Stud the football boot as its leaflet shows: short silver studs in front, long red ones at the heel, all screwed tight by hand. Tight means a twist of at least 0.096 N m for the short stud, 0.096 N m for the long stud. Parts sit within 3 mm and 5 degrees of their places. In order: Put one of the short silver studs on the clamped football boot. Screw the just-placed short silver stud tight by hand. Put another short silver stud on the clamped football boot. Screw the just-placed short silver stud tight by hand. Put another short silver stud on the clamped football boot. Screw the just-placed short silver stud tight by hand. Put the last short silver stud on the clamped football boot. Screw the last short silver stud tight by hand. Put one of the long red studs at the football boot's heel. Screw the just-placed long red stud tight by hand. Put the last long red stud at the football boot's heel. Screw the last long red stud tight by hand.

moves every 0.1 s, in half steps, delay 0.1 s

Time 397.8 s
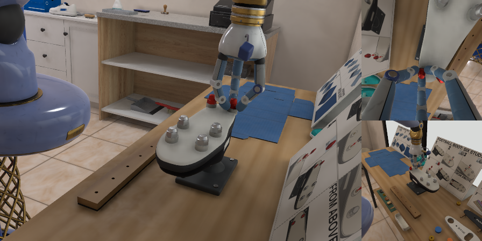C522 R532548406500600500420500560014t500485647i513507646m487507647e457457421

R498498501500502500500t500517491i481489488m520489487
R498498501500536500500t500516492m519489488
R498498501500582500500i482490489
R498498501499606498500m518489489
R498498501497610500500m516489490
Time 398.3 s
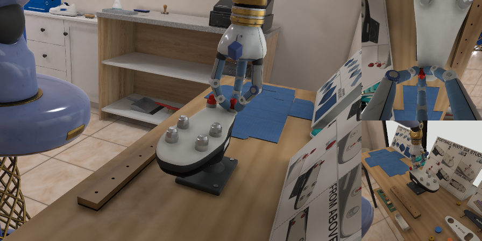C522 R532548406500600500441500581011t500487646i512506646m490507646e458457422

R498498501498612501500
R500498500500612500500e507502528
R500498500500612500500
R498498501498612501500
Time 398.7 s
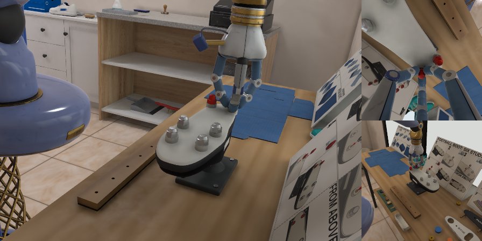C522 R532548407500600500520500598011t500486647i512506646m489507646e459457427

R498498501498612501500
R498498501498612501500
R498498501500612500500
R498498501500612500500i482491489m515487489
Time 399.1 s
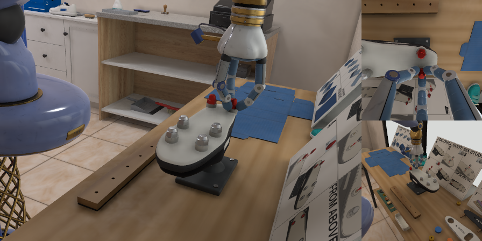C522 R532548407500600500586500551011t500486647i512506646m489508646e460458432

R498498501498612501500e508508529
R498498501498614501500
R498498501500612500500
R498498501500612500500
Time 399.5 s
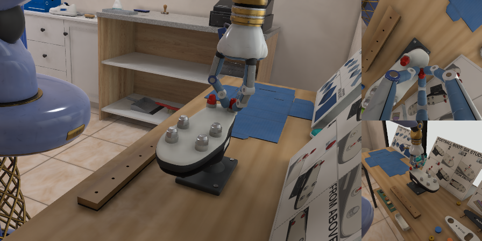C522 R532548407500600500595500469011t500487647i512506646m489507646e462459438

R500498500498612501500
R500498500498612501500
R498498501497612500500e509512531
R498498501499612498500
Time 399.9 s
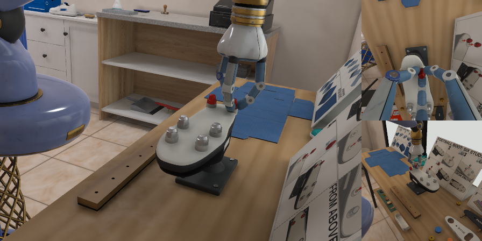C522 R532548406499600500541500409011t500487647i512506646m489507646e463461442

R498498501500612500500
R500498500500612500500
R500498500498612501500m515486489e511520530
R498498501498612501500
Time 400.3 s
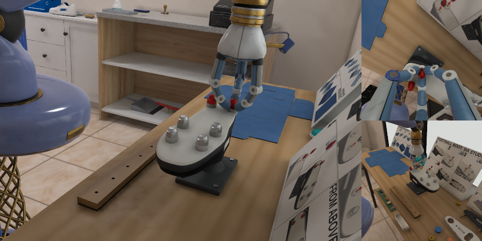C522 R532548406500600500460500408011t500487647i512506646m489507646e465464448

R500498500498598501500
R498498501500584500500
R500498500499570498500
R500498500498558501500
